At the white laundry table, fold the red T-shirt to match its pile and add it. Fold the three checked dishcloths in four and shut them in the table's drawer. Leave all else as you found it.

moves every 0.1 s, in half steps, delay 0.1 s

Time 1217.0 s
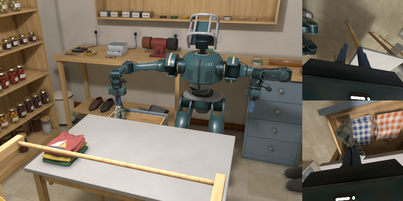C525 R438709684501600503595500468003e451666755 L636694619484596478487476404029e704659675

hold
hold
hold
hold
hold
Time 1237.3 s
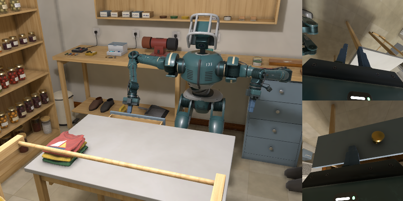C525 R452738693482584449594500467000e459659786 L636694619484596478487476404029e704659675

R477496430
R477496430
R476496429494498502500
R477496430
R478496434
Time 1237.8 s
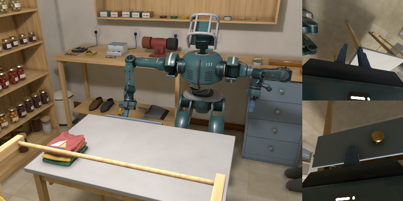C525 R446738677482584449595500468000e454663773 L636694619484596478487476404029e704659675

R481496437
R482496442
R484496448
R487496454
R489496459
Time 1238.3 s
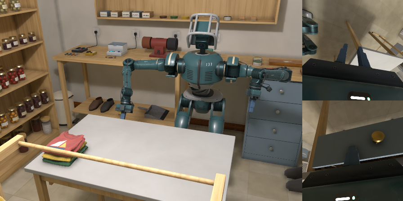C525 R442739667482584449595500468000e452666764 L636694619484596478487476404029e704659675

R493496470
hold
hold
R494496481
R493496477
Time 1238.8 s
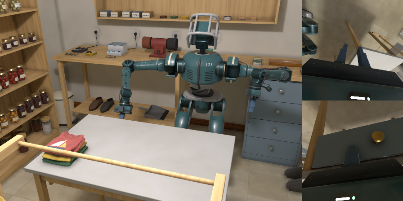C525 R441739664482584449595500468000e452667762 L636694619484596478487476404029e704659675

R492498472
R494498474
R493498477
R493498477e497496484
R493498477
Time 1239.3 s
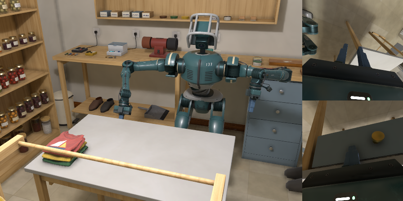C525 R440739661482584449595500468000e451667759 L636694619484596478487476404029e704659675

R493498477
hold
R493498477
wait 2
R498496491493500501511
R504494507493500501527
R512488527496498501500
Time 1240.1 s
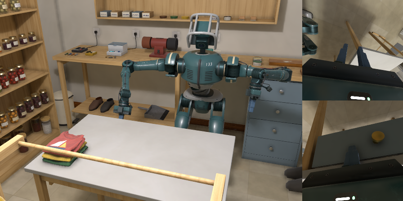C525 R441738661482583447595500468007e452666760 L636694619484596478487476404029e704659675

R517482548498500501539
R523468554498500501500
R527452553497500500528
R529442546
R525438539498500501514
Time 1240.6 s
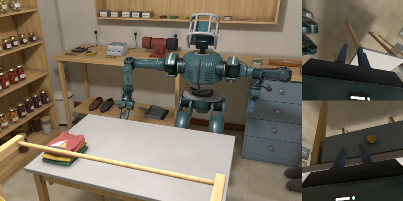C525 R446730673482582446595500468047e455662776 L636694619484596478487476404029e704659675

R522436532
R520432530
R519430526e516498534
R517428523500500500503e515504530
R514430517
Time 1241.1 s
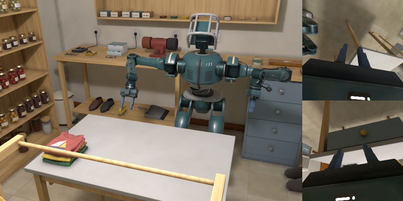C525 R452712681481582446595500468059e460660786 L636694619484596478487476404029e704659675

R512434511
R508446506
R505458503
R503478500
hold
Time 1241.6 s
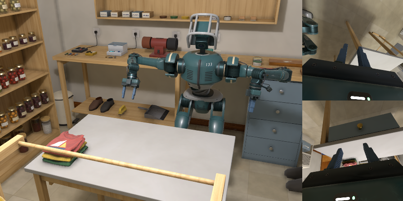C525 R455697684481582446595500468060e460661788 L636694619484596478487476404029e704659675

hold
hold
R500500500
hold
hold
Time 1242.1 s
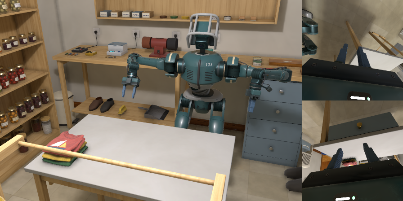C525 R455697684481582446595500468060e460661788 L636694619484596478487476404029e704659675

hold
hold
hold
hold
hold
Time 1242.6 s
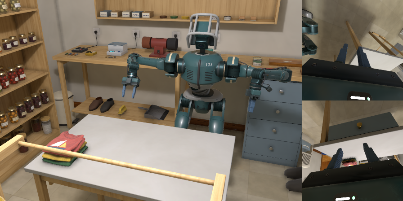C525 R455697684481582446595500468060e460661788 L636694619484596478487476404029e704659675

done
